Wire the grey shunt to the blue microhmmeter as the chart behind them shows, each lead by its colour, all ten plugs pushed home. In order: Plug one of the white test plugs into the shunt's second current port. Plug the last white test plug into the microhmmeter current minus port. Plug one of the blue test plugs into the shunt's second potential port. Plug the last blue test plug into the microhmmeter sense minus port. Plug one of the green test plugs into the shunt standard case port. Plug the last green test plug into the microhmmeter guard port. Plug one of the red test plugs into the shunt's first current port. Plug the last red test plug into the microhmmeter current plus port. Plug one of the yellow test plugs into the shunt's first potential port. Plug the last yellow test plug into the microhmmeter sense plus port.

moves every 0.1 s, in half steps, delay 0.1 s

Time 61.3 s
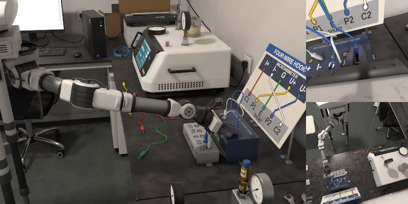C524 R579671552587546516518500402011e440624530

hold
hold
R500512500
R500500500
R500498500
hold
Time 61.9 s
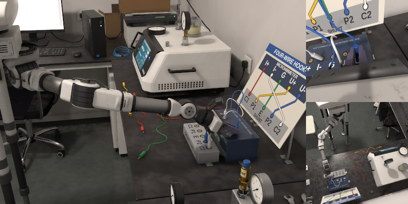C524 R579671552587547516518500402011e440623530

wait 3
R498496500
hold
hold
R498496500500500500516
hold
hold
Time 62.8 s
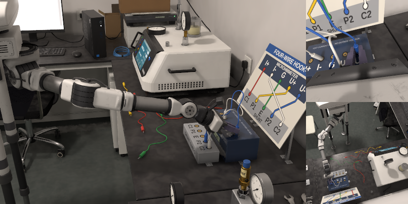C524 R579671552586548515518500402011e440623530

hold
hold
hold
hold
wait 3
R502502500
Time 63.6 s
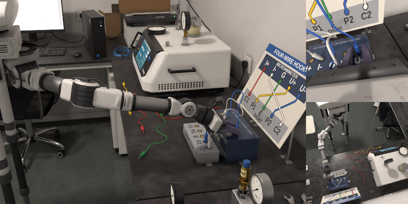C524 R578670552586548515518500402027e440623530

hold
hold
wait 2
R480490496
R457476492
R429460486
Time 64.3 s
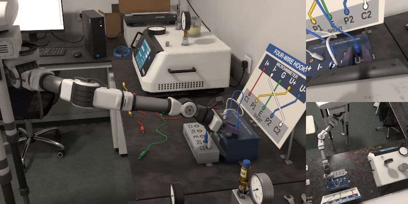C524 R577670552586548516518500402027e439622529

R409452484
R395448484
R389444485502500502500e403454432
R387446496503500505500e403452444
R388456513511500508500e410452458
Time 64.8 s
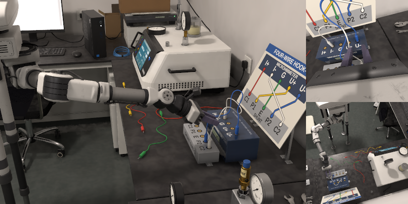C524 R554657547586548515517500401027e419608512

R396478541527504519500e432458475
R410498566543510531500e457462490
R428514586553516541500
R443526593556518548500
R453532595553520551500
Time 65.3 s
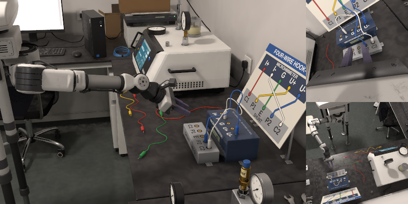C524 R529652559577559524507529405027e404599506

R459536596551522553500
R465536597547526554500
R467540596542528555500
R470542594538528556500
R472542594536530558500
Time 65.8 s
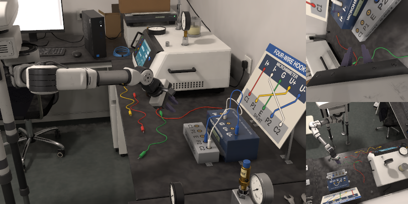C524 R519662583552575540466561429027e414601510

R473540595531532559500
R475540595527532560500
R476542593523532561500
R476542593518534563500
R478544593514534562500
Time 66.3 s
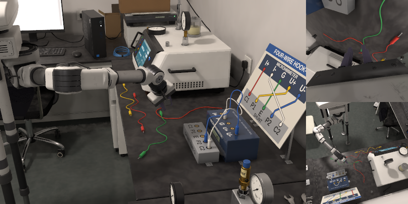C524 R512672606525583550423548458027e430606521

R480544592511532559500
R482540580507526548500
R485534564503518535500
R492524543500510518500
R497516526
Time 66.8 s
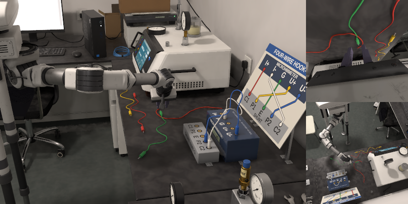C524 R507683630495583556401503488027e444613537

R500508510500500500500
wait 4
R500500500
hold
hold
R501512516500500500494
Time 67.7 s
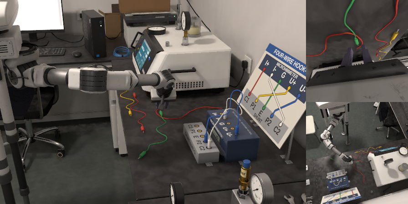C524 R506686633494582556401500489027e446614540

R500524531
R500530533498498500500
R501528525
R500526520500500500500
R499526518
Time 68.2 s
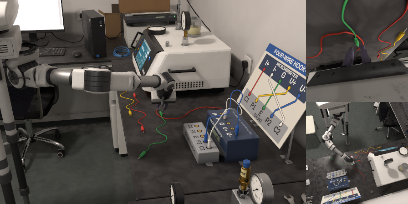C524 R506691639493583555401500488021e449617545

R500524512
R503520507
R513512505
R520504504
R516500501
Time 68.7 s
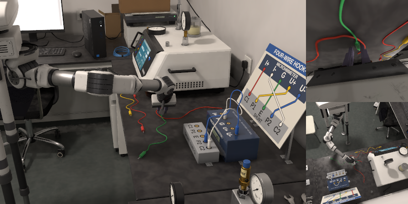C524 R507697642493583556401500488021e450620548

hold
R502510500
R500518502500500500479
R500516500
hold
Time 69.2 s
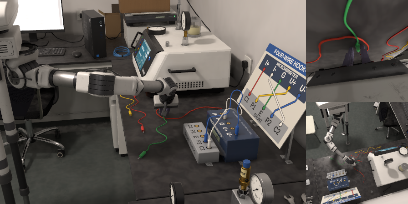C524 R509698642493583556401500488021e451622549

hold
hold
hold
hold
hold
R500482500
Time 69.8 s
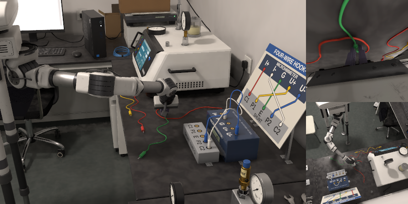C524 R509698642493583556401500488011e451622549

R500454498
R505422485500496492500
R509412463497490483500
R516426436495478462500
R524448417490466445500e456464432
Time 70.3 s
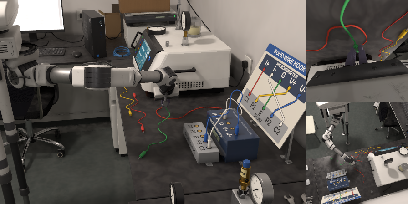C524 R510685639497584555401506485011e449613545

R530464408486460434500
R532472406480460433500
R532476406474460434500
R533480404470460435500
R533482404465460438500
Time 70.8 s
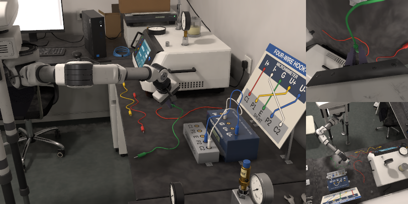C524 R519674613531584545434553447011e437604529

R535482405461462439500
R537484405456464443500
R537486403454464444500e459488468
R541488404449466447500e466510467
R545490405445468449500
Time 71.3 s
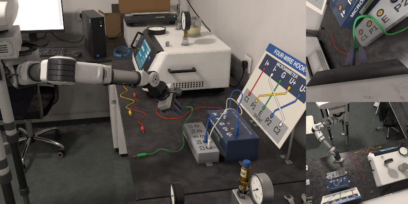C524 R528670588560574530488546412011e425598519

R552494408442472452500
R561500414443476456500
R565512437459484470500e515536499
R564522462477492483500e528534512
R548522483491498492500e528524516
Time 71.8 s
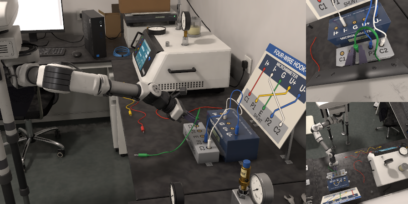C524 R543671567579559516517503402011e422603515

R529514496e520518512
R514506501
hold
hold
hold
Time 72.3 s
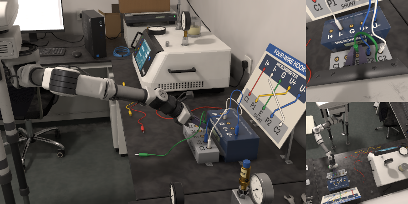C524 R549673566581557515518500402011e427607518

hold
hold
hold
R499508506
R497516514
R497522514
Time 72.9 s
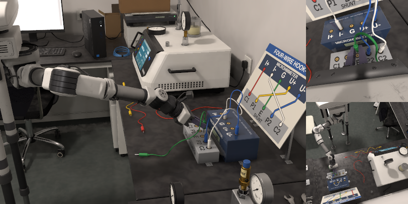C524 R549674567581557515518500402011e427607518

R497522507
R498516502
R500514502
R500512500
R500510500
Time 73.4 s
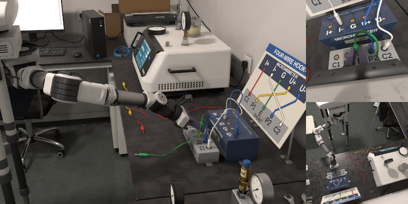C524 R548679569581557515518500402011e427613517

R500510498
R500510500
hold
hold
R500504500
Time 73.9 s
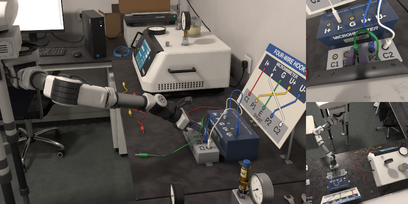C524 R548680569581557515518500402011e427615517

hold
R500506500
R500514500
R500522500e506510503
R502530500
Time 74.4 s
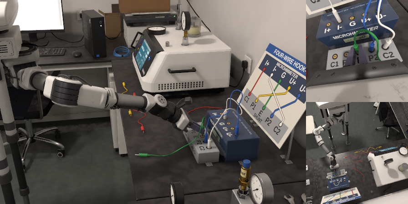C524 R548681569581557515518500402011e427616517

R500532500
R500532500
R502530500
hold
hold
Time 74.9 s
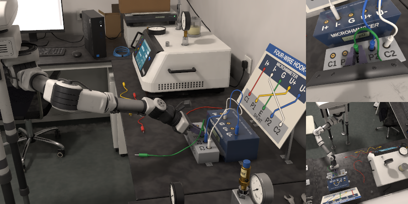C524 R548684569582556515518500402011e427619516

hold
R500512500
R500500500
R500498500
hold
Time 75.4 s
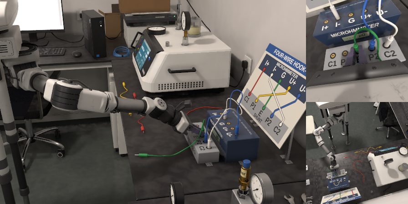C524 R548684569581557515518500402011e427618517

hold
R500496500500500500516
hold
hold
hold
hold
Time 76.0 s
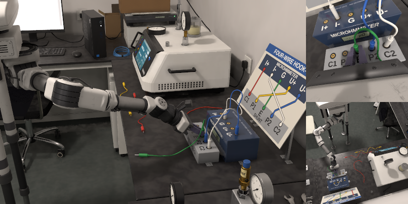C524 R548683569581557515518501402017e428617517

hold
hold
hold
hold
R482490499
R460476494500500502500e471470480
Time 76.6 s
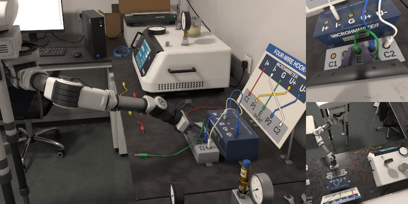C524 R548683569581557515518500402027e428617517

R438460486499500504500e454444473
R424458481500500510500e449422478
R430476480502500523500
R447494481503502535500e493384535
R461502482503504539500e503408539
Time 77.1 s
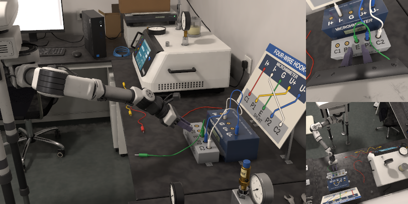C524 R535675565578561514517501402027e418602513

R465506483502504541500e502464519
R464510485503502545500e500518492
R462510485503502547500e505548483
R460512484503502549500e514540492
R460512484500504551500e527526509
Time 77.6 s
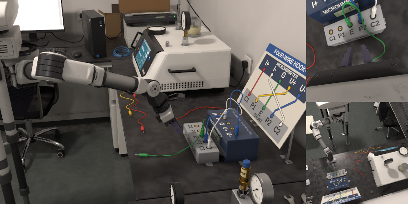C524 R523677560547587515512510401027e418595515

R462510485498504551500
R463512483498506551500
R463512483496506550500
R463512483496506550500
R465510483494506550500
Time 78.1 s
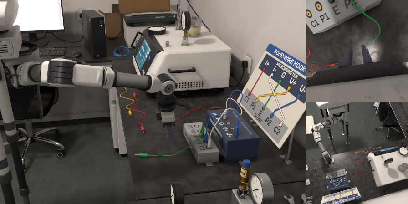C524 R513680556505599513503513401027e426600520

R465508481492506549500
R465508483492504549500
R463510483492504549500e545528550
R465510483491504545500e545528550
R469508484490504539500
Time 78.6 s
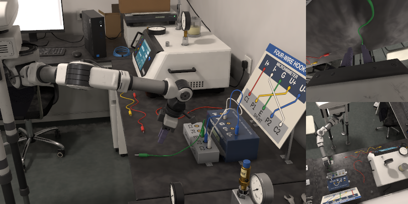C524 R503682552462592509494507400027e439607531

R474510489492502529500
R479514492497500518500
R485512495
hold
R498502500498500500500
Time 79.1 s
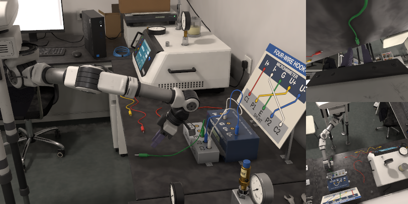C524 R497685549443582505491501400027e444612536

hold
hold
hold
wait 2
R490510500500502498500
R477522502
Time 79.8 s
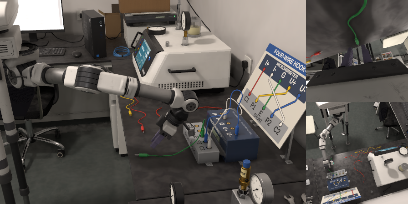C524 R497685549443582505491500400027e444612536

R467536502501500496500
R463544503
R469538502
R481528502500502500500
R489522502
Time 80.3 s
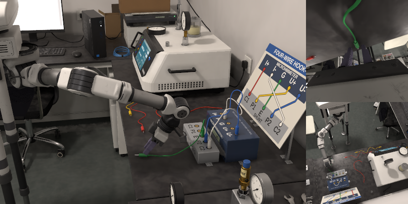C524 R489694549445583505491500400027e439612529

R491520502
R494518501
R498514500
R500508500
hold
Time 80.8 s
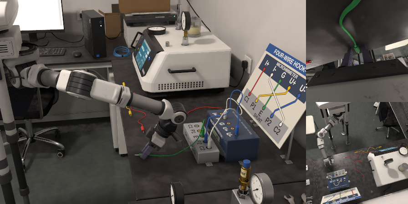C524 R487698550445583506490500400027e438614528

hold
R500506500500500500473
hold
hold
hold
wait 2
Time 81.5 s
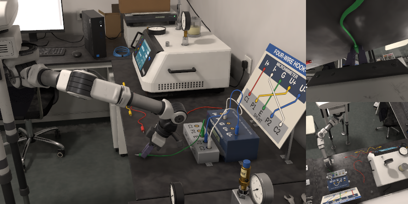C524 R487698550444583505490500400011e438614529

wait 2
R498484498
R504460499500500498500
R529440508503498486500
R554436515505498476500
R574444518507496465500
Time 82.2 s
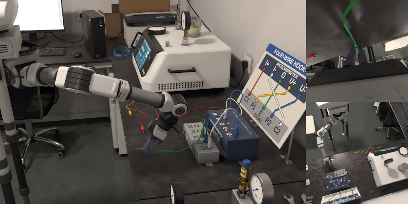C524 R491690551450586506491502400011e437610528

R582456520508496457500
R583462522507496452500
R583462522507494452500
R583464522507494452500
R586466521506494450500
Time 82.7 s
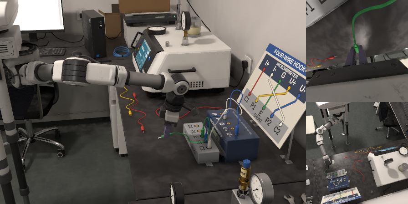C524 R512678556485598511498511401011e435602528

R586464519504494450500
R586464521503494452500
R588464521503496452500
R588466521502496449500e496490499
R588466521500494449500
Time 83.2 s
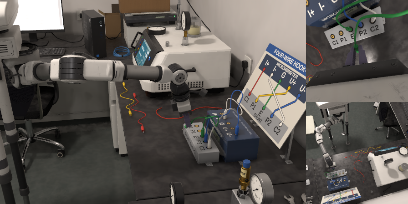C524 R535669562527595514508513401011e433599527

R586466521499494451500
R588468521499496451500
R590468521497498451500
R590472521497498451500
R590476521497498453500
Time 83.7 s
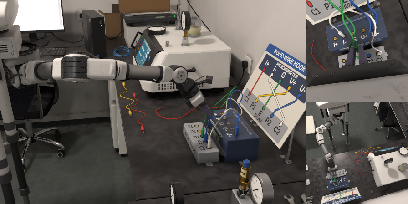C524 R557660567565575515516506401011e435599529

R582490520497498463500
R570504518497498475500
R547514509498500487500
R526518503
R510512500
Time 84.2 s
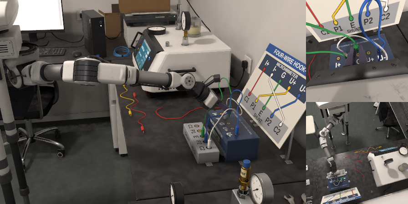C524 R575659571580558515518500402011e442605536

hold
hold
hold
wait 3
R499510506500500498500
R498518512501500496500
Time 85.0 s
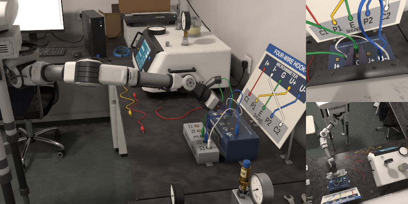C524 R575660571580558514517500402011e443606537

R498522512
R497520507
R497518504
R500514500
R500512500
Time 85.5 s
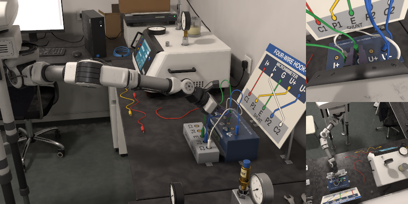C524 R575666573581556515518500402011e444607538

R500510500
R500510500
R500512500
hold
hold
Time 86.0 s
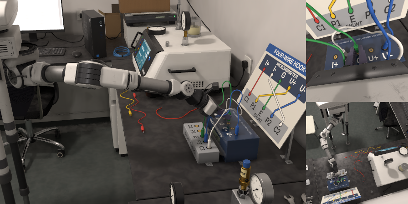C524 R575668573582556515518500402011e444609538

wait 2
R502514500
R502524500
R502532500
R502532500
R500534500e503510505
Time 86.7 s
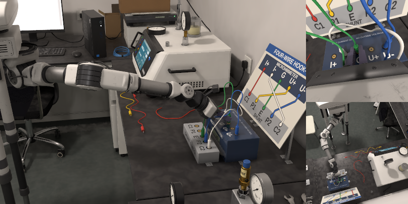C524 R575670573582556515518500402011e444610538

R502534500
R500526500
hold
hold
R500512500
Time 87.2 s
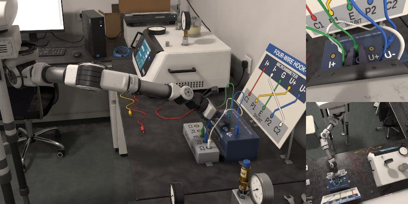C524 R575671573583554515518500402011e444611538

R500500500
R500498500499500504500
hold
hold
hold
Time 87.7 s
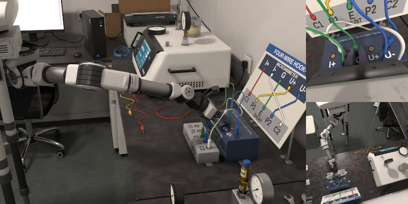C524 R575671573581556515518500402011e444610538

R500496500
hold
R500494500
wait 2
R500494500500500498516
hold
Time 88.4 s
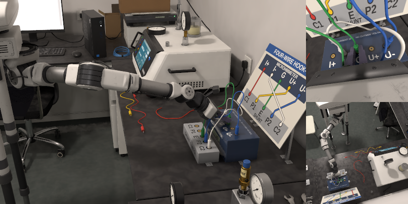C524 R575671573581557515518500402011e444610538

hold
hold
hold
R498504500
hold
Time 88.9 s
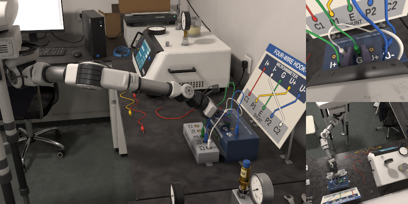C524 R575669573582556515518500402027e444610538

hold
hold
hold
hold
R500502500
R500504500
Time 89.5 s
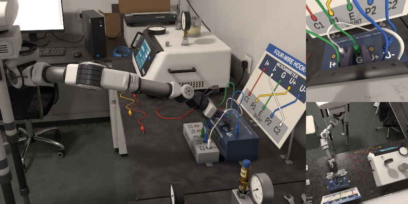C524 R575670573582556515518500402027e444610538

hold
hold
hold
hold
R480486496
R458470494
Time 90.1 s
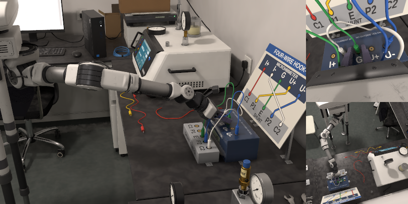C524 R574671573582556515518500402027e444610538

R431452487
R413442485500500502500
R399436483e420450429
R393434485e411470424
R387440492495498503500e411492426
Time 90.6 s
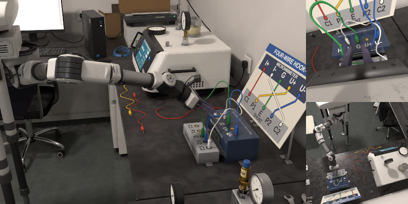C524 R554656570582556514517500402027e430598524

R385450504487496504500e420496440
R388476521468490510500e446492465
R395498535448486518500e480492490
R409520548436480524500e515502509
R421534552431476529500e542504526
